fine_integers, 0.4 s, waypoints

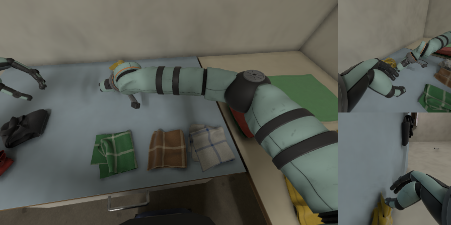R 637 163 170, 68 -1 -73, 1 100 0, 22, tips 13 22 104, 18 56 105, 3 57 105. L 487 290 317, -24 -60 -77, -93 37 0, 27, tips 13 -19 105, 18 -59 106, 4 -59 105. Base. Head -5 38. Camera 228 -5 566, 57 -7 -82, -8 -100 3
63660,16331,16955,72,23917,-44,2175,1297,2229,10429,1775,5623,10527,345,5704,10491,48673,29039,31738,14143,-20798,5107,2708,1325,-1933,10481,1771,-5903,10553,359,-5899,10511,0,0,0,-870,6644

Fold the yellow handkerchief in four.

66679,16288,14570,76,23917,-39,2135,1308,2217,10428,1778,5679,10489,342,5725,10493,48680,29044,31730,14121,-20823,5096,2708,1310,-1902,10478,1777,-5979,10557,363,-5891,10514,-8,-8,-2,-878,6645
